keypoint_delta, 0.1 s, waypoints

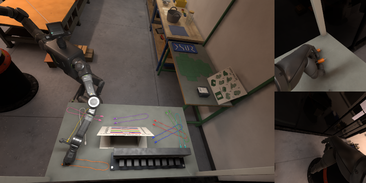R -1027 731 858, 0 100 0, -53 0 -85, 72, tips 15 -12 123, 15 106 124, 6 43 74, -10 40 67, -22 39 60. L -388 1208 133, -35 94 4, 12 1 99, 14, tips 17 -26 107, 17 -67 107, 6 -43 74, -10 -40 66, -21 -39 60. Base. Camera 2057, 12 81 57, 99 -15 0

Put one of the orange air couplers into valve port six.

R500500499499499498503500505t500500500i501500500m500500500r500500500l500500501 L501503499499499506498500497t500500500i499500500m500500499l500500500 B500499500
